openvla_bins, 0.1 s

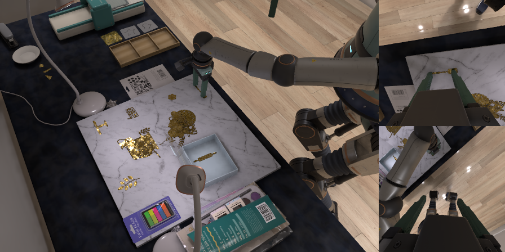R 245 -355 1006, 1 61 79, 26 -77 58, 80. L 36 -139 1278, -4 54 84, 46 76 -47, 48. Camera 1708, -1 -61 -80

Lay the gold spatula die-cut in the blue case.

128 128 128 128 128 128 255 131 130 127 124 126 121 155
